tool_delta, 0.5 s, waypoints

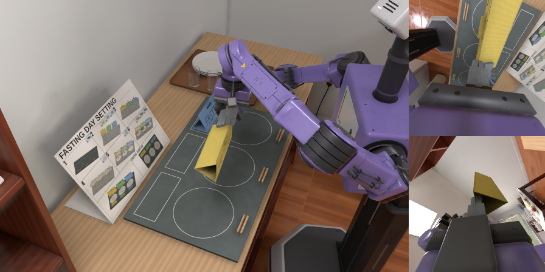R 54 785 866, -28 -3 -96, 47 87 -17, 0. L 79 746 848, 0 100 0, -96 0 28, 0. Base. Camera 1094, 0 69 72, 100 0 0

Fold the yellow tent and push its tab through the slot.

R498500500501500499499 L501501500500500500520 B500500500
